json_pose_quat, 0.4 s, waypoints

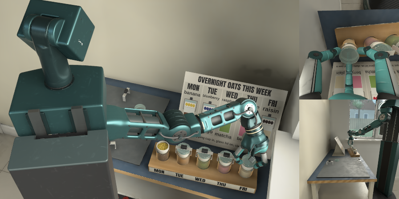R 157 -590 920, 0 0 -100, 82 57 0, 49, tips 0 -33 152, 28 16 152, -28 16 152. Base. Camera -588 -162 2012, 71 -5 -70, -9 -100 -2
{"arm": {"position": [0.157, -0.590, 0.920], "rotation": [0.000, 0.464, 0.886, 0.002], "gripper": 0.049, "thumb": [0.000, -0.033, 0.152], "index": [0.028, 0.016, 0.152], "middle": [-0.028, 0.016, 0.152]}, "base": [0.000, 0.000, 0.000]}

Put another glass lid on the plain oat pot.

{"arm": {"position": [0.157, -0.590, 0.917], "rotation": [0.001, 0.465, 0.886, 0.001], "gripper": 0.034, "thumb": [0.000, -0.027, 0.150], "index": [0.020, 0.009, 0.150], "middle": [-0.021, 0.011, 0.150]}}
